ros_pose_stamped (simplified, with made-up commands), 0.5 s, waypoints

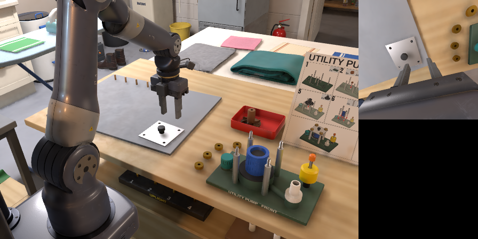R 464 1 115, 0 -1 -100, -4 -100 1, 46. Base. Camera -275 -528 651, 70 47 -53, 54 -84 -4
pose: {position: {x: 0.4641, y: 0.0010, z: 0.1148}, orientation: {x: 1.000, y: -0.018, z: -0.002, w: 0.006}}
gripper: {position: 0.0459}
base: {forward: 0.0000, left: 0.0000, turn_left: 0.000}

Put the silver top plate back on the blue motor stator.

pose: {position: {x: 0.4739, y: 0.0536, z: 0.0705}, orientation: {x: 1.000, y: -0.018, z: -0.002, w: 0.002}}
